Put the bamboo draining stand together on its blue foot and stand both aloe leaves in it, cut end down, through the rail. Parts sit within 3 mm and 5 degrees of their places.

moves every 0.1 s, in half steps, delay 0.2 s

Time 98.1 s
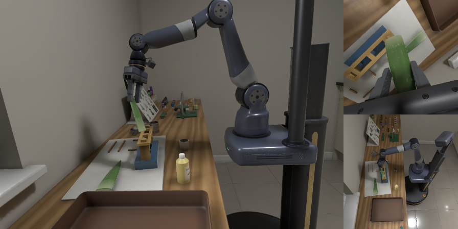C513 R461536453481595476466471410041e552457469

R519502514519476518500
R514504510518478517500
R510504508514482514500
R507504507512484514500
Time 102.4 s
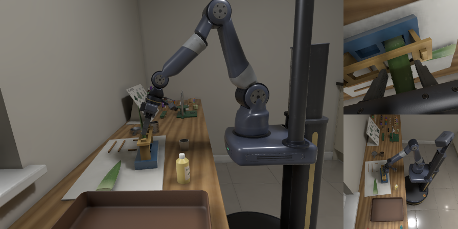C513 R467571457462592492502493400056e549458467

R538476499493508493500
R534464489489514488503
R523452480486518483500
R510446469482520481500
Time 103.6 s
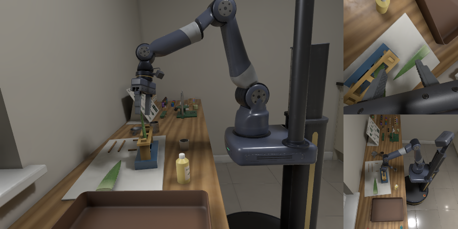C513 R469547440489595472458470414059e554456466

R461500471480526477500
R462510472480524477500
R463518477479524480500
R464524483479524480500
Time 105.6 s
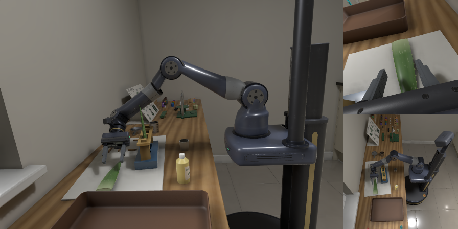C513 R436592433501555417400499498059e502506476

R501508502
R500500500500500500500
R503498501
hold
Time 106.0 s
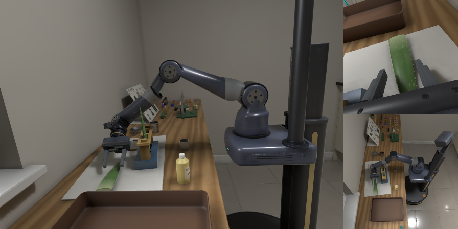C513 R436596433500554416400500500059e501509477

R502500499
R499504498
R498508497
R499510496502500499500
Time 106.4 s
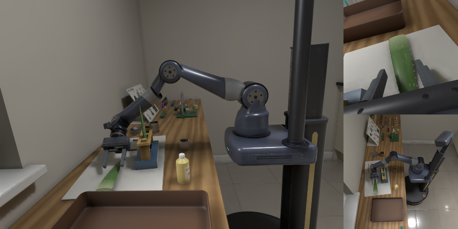C513 R436596433500554416400500500059e501510477

R501510497
R503508501
R503508501
R503510501
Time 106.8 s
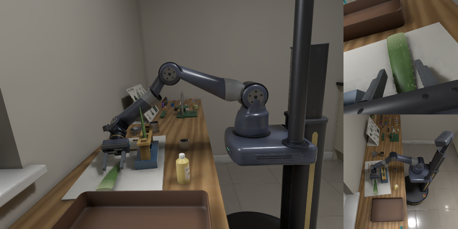C513 R435598432501555416400501500059e500512477

R501510502
R501510502
R503508501
hold
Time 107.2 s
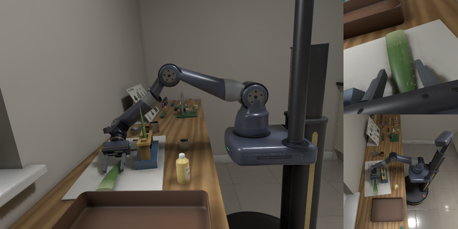C513 R435601433500555416400501500059e499513477

hold
R500498500500500500497
hold
hold
hold
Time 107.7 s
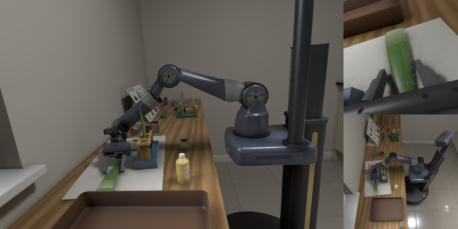C513 R435602432500555416400501500059e499514477

R503498501498500501496
hold
R501498502500500500497
hold
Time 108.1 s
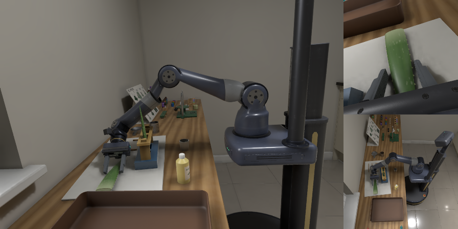C513 R436602432500554416400500500055e499514477

R503498501500500500497
R503498501
R501498502500500500497
R501498502
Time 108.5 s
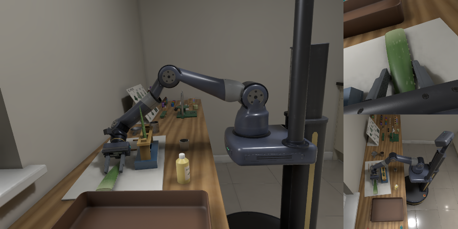C513 R436602432500554416400501500049e499514477

R503498501500500500497
hold
R503498501500500500497
hold
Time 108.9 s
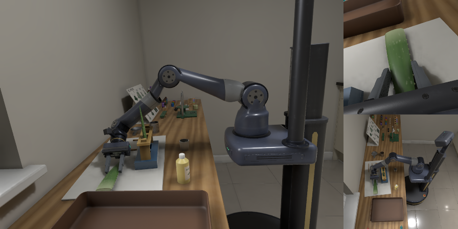C513 R436602433501554416400501500043e499514477

hold
hold
R500484500
R501468502501500502500
R501450504502496503500
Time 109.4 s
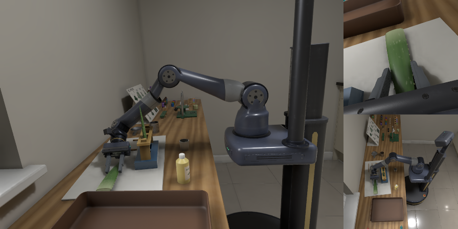C513 R436601433501554416400501500041e499514477

R499444510504492507500
R495440521509488511500
R494438531513484513500
R494438538516480516500
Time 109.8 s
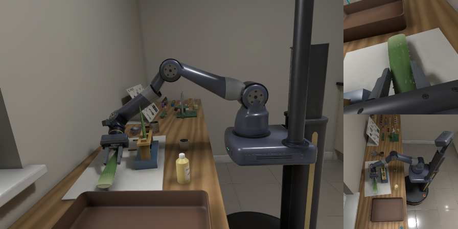C513 R435591434502557418400497496041e501508477

R493442543518478519500
R492444549519476521500
R496444551519476521500
R500446550519476521500
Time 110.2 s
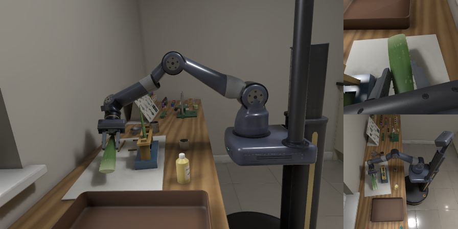C513 R433579442506568427403486480042e504501478

R502446549519476521500
R503450548518476519500
R506450549518476519500
R510452547521476520500
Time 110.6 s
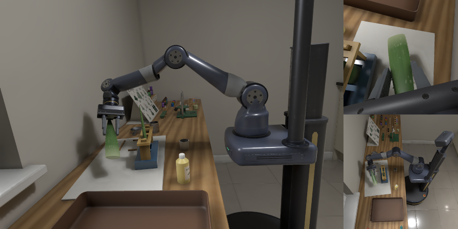C513 R433567453507578438412476460042e508495479

R513452544521476520500
R516454542519476521500
R520456540519476521500
R523458538521474520500
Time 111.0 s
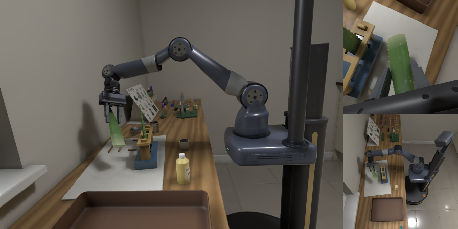C513 R434558463504588452425471441041e513488480

R528460534519476518500
R530462530518476519500
R533462528519476521500
R537464526519476521500
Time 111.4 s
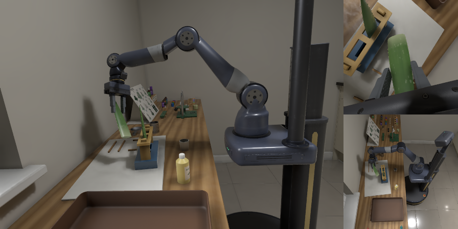C513 R439549471498594465441471424041e521478479

R539466522521476520500
R541470518519476518500
R546472515521476520500
R548474511519476521500
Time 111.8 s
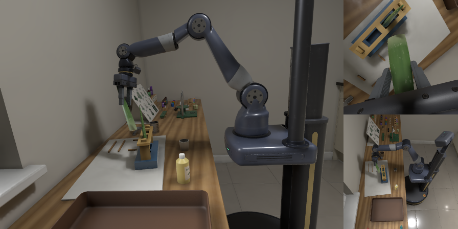C513 R447542476488597479461476411041e534467478

R548478507519476521500
R547484505519476518500
R544490502519476518500
R539496500516480516500
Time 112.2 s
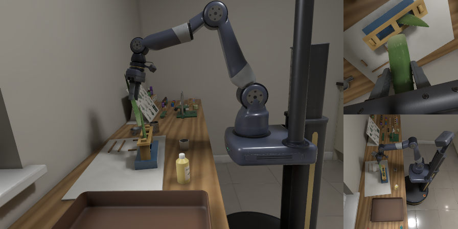C513 R457538478476597490481485403041e549458475

R532500498514482514500
R524504496511486512500
R519508497509488511500
R512510499506492506500
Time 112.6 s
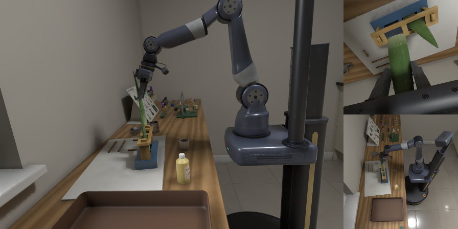C513 R464537478465594497497496400041e562453472

R504508499505496504500
R500504500
hold
hold
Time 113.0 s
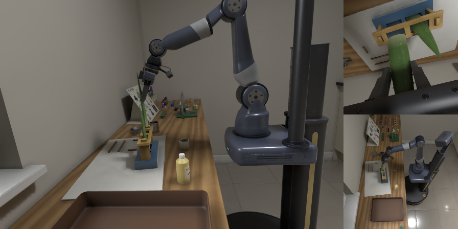C513 R466539477461592499502500400041e566452472

R503512501
R500526500
R500536500
R500542500
R503552501
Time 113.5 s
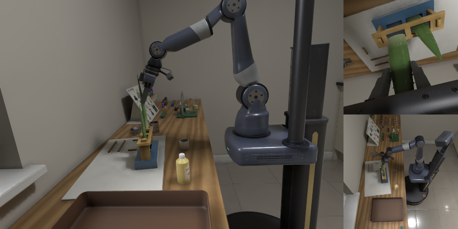C513 R466542477462592500502500400041e565453472

R501558502
R501562502
R503560501
R503548501
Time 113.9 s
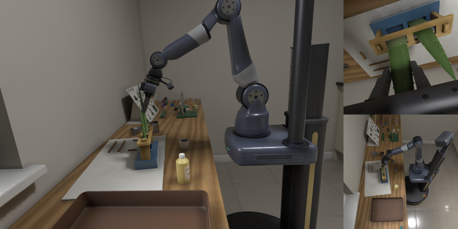C513 R466553477462592500502500400041e560454472

R503530501
R501514502
hold
hold
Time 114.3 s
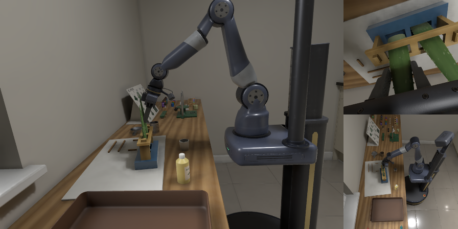C513 R466564477462592500502500400041e554456473

R502498499
R502500499
R501508502
R501516502
R503524501
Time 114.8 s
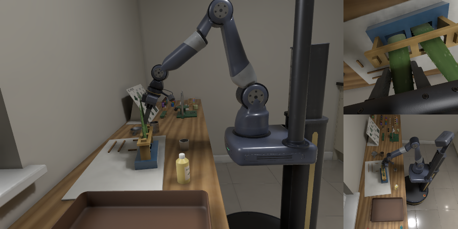C513 R466565477461592500502500400041e553456473

R502526499
R500522500
R501514502
R503506501
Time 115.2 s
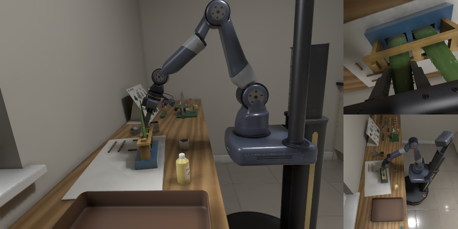C513 R466570477462592500502500400041e550458473

R503500501
hold
hold
R501498502498500501515
